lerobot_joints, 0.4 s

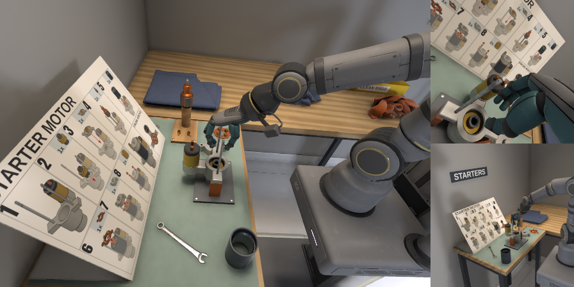R joints 54 -18 43 133 20 24 -8, 429 -42 145, 2 0 -100, 96 -27 2, 23, tips 14 21 105, 20 57 105, 5 55 104. Torso joints 522. Base. Camera 490 357 516, -9 -73 -68, -99 1 12
{"j1.pos": 53.5, "j2.pos": -18.0, "j3.pos": 42.7, "j4.pos": 132.7, "j5.pos": 19.6, "j6.pos": 23.7, "j7.pos": -7.7, "grip.pos": 28, "thumb_x.pos": 13.7, "thumb_y.pos": 21.0, "thumb_z.pos": 104.5, "index_x.pos": 20.3, "index_y.pos": 57.2, "index_z.pos": 105.5, "middle_x.pos": 5.5, "middle_y.pos": 55.4, "middle_z.pos": 104.4, "t1.pos": 522.1, "forward.pos": 0.0, "left.pos": 0.0, "turn_left.pos": 0.0}

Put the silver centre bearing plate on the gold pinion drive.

{"j1.pos": 61.6, "j2.pos": -16.1, "j3.pos": 45.6, "j4.pos": 116.7, "j5.pos": 13.9, "j6.pos": 37.4, "j7.pos": -3.5, "grip.pos": 26, "thumb_x.pos": 13.0, "thumb_y.pos": 22.7, "thumb_z.pos": 104.5, "index_x.pos": 20.2, "index_y.pos": 56.5, "index_z.pos": 105.5, "middle_x.pos": 5.5, "middle_y.pos": 56.3, "middle_z.pos": 105.4, "t1.pos": 522.1, "forward.pos": -0.2, "left.pos": -0.1, "turn_left.pos": 0.0}
